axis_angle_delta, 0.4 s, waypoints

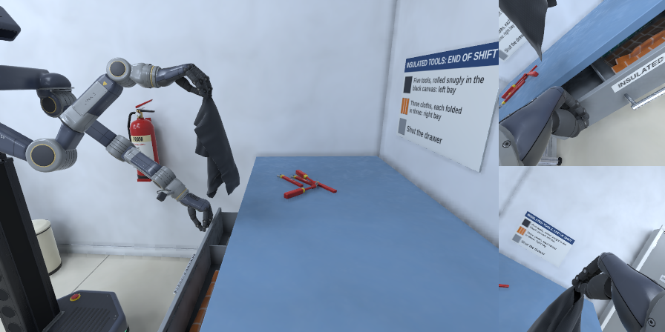R 773 -33 1257, 69 14 -71, 72 0 70, 0, tips 14 43 125, 27 48 125, 4 53 127, -13 47 122, -27 49 109. L 698 35 771, 12 -5 -99, -99 0 -12, 0, tips 15 -41 124, 21 -51 126, 4 -48 125, -12 -51 122, -27 -53 109. Base. Camera 985 -817 1282, -11 95 -30, 99 11 -4

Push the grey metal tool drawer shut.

right position: 0.0 0.0 0.0; thumb: 0.4 2.8 -1.2; index: -0.7 -1.2 -0.6; middle: 0.1 -1.0 -0.5; ring: 0.0 0.1 0.0; little: 0.0 0.0 0.0
left position: -1.7 0.9 0.6; rotation: 0.03 0.84 -0.55 0.2; thumb: 0.0 0.1 0.0; index: 0.0 -0.2 0.0; middle: 0.0 -0.5 0.1; ring: 0.0 -0.4 0.0; little: 0.0 -0.4 0.0
base: 0.0 0.0 0.0
